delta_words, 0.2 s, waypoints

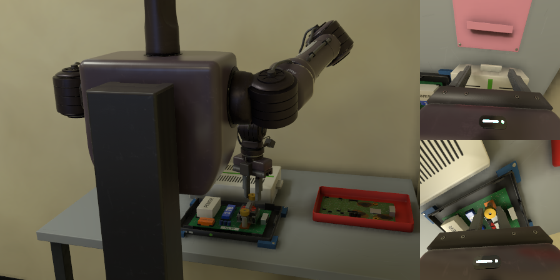R 112 589 1311, 0 100 0, 79 0 -62, 30. L -79 579 1562, 0 100 0, 29 0 96, 85. Base. Camera 1503, -1 30 95, 100 3 0

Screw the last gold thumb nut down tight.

R right 0 close 11 L right 0 B500500500
